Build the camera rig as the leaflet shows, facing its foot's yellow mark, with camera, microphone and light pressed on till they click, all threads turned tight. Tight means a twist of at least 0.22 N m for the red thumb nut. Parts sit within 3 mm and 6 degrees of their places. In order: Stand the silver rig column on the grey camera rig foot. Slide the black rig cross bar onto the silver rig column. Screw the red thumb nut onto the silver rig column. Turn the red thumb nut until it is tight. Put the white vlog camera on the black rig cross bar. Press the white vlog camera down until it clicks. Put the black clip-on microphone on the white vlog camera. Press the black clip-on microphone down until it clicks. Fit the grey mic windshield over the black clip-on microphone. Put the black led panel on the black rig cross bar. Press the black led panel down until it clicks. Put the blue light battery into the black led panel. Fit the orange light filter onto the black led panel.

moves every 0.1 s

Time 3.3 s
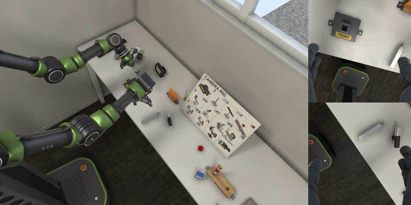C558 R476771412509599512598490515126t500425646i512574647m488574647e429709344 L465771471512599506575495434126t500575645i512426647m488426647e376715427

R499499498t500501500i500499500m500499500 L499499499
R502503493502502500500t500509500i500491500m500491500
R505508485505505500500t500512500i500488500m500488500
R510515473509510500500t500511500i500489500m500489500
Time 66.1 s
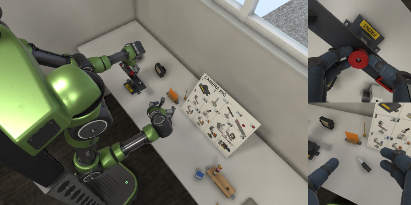C558 R512760403536564567588500452070t500456646i512542647m488542647e432732317 L462794488507600497409507541023t500520645i512480646m488480646e409715431

L499503500501570501500
L499503500501570501500
L499503500501571500500
L499503500501571500500
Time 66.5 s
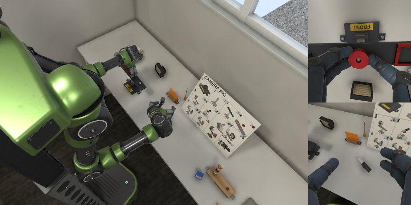C558 R512760403536564567588500452070t500456646i512542647m488542647e432732317 L463794488502600493463507593023t500520645i512481646m488481646e400723424

L499503499501571499500
L500503499501570499500
L500502499501567499500
L500502500501549499500
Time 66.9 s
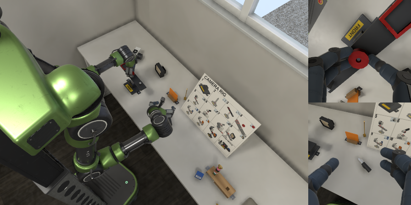C558 R512760403536564567588500452070t500456646i512542647m488542647e432732317 L463794488497600494538507592023t500520645i512481646m488481646e392727420

hold
hold
hold
L499502499500501500500
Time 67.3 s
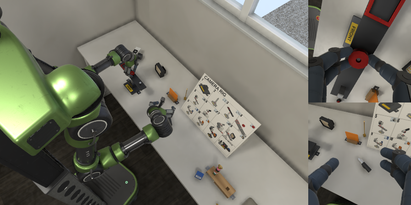C558 R512760403536564567588500452070t500456646i512542647m488542647e432732317 L463794488496600495559506581023t500520645i512481646m488481646e391727419

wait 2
Lt500490497i500509497m500509497
Lt500501500i500501500m500501500
Lt500502500i500499500m500499500
Lt500502500i500498500m500498500
Lt500503500i500497500m500496500
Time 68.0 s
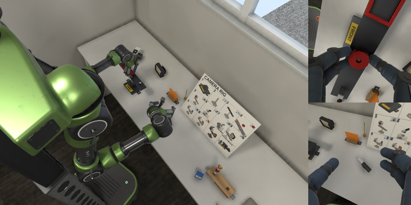C558 R512760403536564567588500452070t500456646i512542647m488542647e432732317 L463795488496600495559506580028t500523645i512478646m488478646e391727419

Lt500506500i500494500m500493500
Lt500506500i500493500m500493500
Li500495500m500496500
hold
